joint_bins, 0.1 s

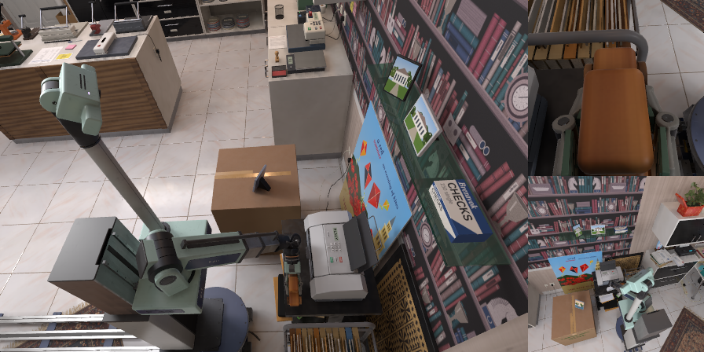R joints -25 55 70 70 -49 -89 -48, 493 21 722, -1 -84 -55, -100 1 0, 43. Torso joints 698. Base. Camera 490 -423 2116, -7 63 -77, 100 0 -10

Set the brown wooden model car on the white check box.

128 128 128 128 128 128 128 94 128 128 128 128
